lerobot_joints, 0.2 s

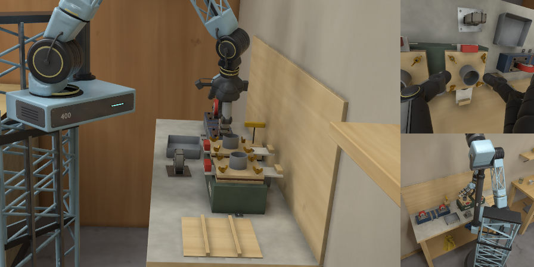R joints -33 24 3 123 29 39 -121, 432 374 219, -22 25 -94, -64 69 33, 63, tips 0 -45 176, 30 125 157, 0 42 178, -30 122 160. Torso joints 661. Camera 1332 -962 672, -57 77 -30, 79 61 6
{"j1.pos": -32.5, "j2.pos": 23.7, "j3.pos": 3.1, "j4.pos": 122.8, "j5.pos": 29.0, "j6.pos": 39.5, "j7.pos": -120.8, "grip.pos": 42, "thumb_x.pos": 0.0, "thumb_y.pos": -44.6, "thumb_z.pos": 176.1, "index_x.pos": 30.3, "index_y.pos": 125.1, "index_z.pos": 156.6, "middle_x.pos": 0.0, "middle_y.pos": 42.1, "middle_z.pos": 177.9, "ring_x.pos": -30.3, "ring_y.pos": 121.7, "ring_z.pos": 159.8, "t1.pos": 660.8}

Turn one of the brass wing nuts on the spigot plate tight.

{"j1.pos": -32.0, "j2.pos": 24.6, "j3.pos": 3.8, "j4.pos": 122.6, "j5.pos": 29.3, "j6.pos": 39.6, "j7.pos": -122.1, "grip.pos": 56, "thumb_x.pos": 0.0, "thumb_y.pos": -57.6, "thumb_z.pos": 176.1, "index_x.pos": 30.3, "index_y.pos": 124.8, "index_z.pos": 156.9, "middle_x.pos": 0.0, "middle_y.pos": 54.1, "middle_z.pos": 177.9, "ring_x.pos": -30.3, "ring_y.pos": 123.9, "ring_z.pos": 158.1, "t1.pos": 660.8}
